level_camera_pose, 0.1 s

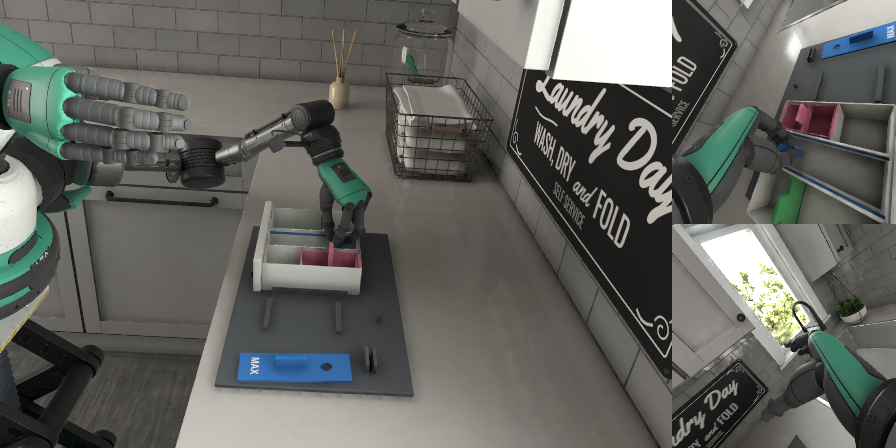R -148 176 542, 91 17 37, 40 -21 -89, 96, tips 15 -12 123, 21 106 124, 4 106 125, -13 107 122, -28 104 102. L 41 536 947, -3 100 1, -71 -3 71, 6, tips 20 -35 125, 24 -53 125, 6 -60 124, -10 -43 56, -22 -42 51. Base. Camera 1521, 3 47 88, 100 -7 0
R463544385591517537540479411096t500500500i500500500m500500500r500500500l500500500 L510634487497600501429497571006t500500500i500500500m500500500r500500500l500500500 B500500500

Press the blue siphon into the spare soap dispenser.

R463544386 L510634487497600501429497571020t498509500i502486500m500491501r500502504l500501503
